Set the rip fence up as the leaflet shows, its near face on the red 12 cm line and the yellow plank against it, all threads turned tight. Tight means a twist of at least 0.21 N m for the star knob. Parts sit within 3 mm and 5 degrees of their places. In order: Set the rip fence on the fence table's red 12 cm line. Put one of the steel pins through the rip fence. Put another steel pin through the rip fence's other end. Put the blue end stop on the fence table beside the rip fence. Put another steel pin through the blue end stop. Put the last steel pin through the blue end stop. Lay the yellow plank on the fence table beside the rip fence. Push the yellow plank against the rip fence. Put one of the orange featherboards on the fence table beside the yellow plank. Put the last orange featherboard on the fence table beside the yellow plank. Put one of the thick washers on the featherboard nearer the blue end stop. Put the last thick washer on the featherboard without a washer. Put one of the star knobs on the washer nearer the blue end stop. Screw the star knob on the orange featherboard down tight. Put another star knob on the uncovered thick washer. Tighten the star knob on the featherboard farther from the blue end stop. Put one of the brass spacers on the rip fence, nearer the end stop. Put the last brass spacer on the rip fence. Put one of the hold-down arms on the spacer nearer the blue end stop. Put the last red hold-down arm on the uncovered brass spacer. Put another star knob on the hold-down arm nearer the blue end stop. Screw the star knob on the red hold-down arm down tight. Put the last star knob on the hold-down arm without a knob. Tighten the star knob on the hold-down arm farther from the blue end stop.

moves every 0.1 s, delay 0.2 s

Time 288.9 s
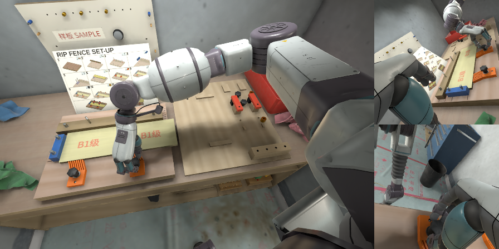C554 R452641312499600500475500403027t522535653i534582655m509583654e558562365 L322602297526594523429534438119t521514652i530370654m506370654e340549176 E473554

R504499499500542501500t503531489i498483495m500485495
R502499500500538501500t505535486i497481494m499485494
R500499499500537500500t507533487m499484494e529500494
R500499499500536500500t507533487i497480493m499483493e530519489
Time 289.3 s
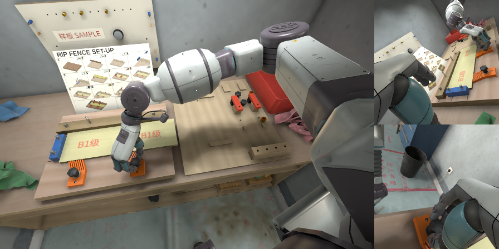C554 R452642312501600500441501419022t520538652i534580654m509580653e569561364 L322603297526594523429534438119t521514652i530370654m506370654e340549176 E473554

R501499499500535501500t506532488i497481494m500485494e529537484
R501499499501535501500t506531489i497483495m500487495
R501499499501536501500t506528490i497484495m500488495
R500500499501536501500t505525491i497484495m499488495
